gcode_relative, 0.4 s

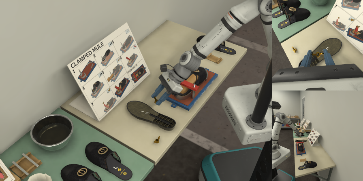R 60 574 124, -10 63 -77, 98 19 2, 36. Base. Camera -956 851 1156, 72 -13 -68, -18 -98 0

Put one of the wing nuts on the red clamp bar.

G91 G1 X68.4 Y-55.3 Z11.9 A0.1 B0.2 C14.6 S1.5
